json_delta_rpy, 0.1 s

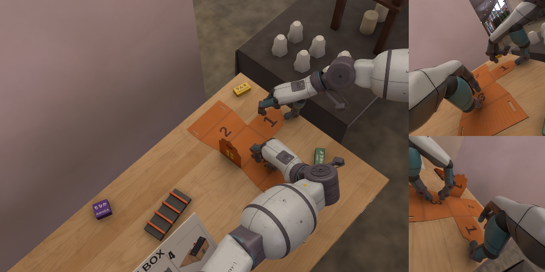R 714 -500 22, 29 19 -94, 80 50 34, 38, tips 23 18 142, 23 97 143, 9 54 93. L 660 -337 29, 38 -10 -92, -89 24 -39, 15, tips 21 -41 153, 30 -76 155, 6 -77 154. Base. Camera 435 213 1192, 32 -40 -86, -85 -51 -8

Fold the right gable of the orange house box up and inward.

{"right": {"position": {"x": 0.3, "y": 0.6, "z": 4.4}, "grip": 0.31}, "left": {"grip": 0.31}}
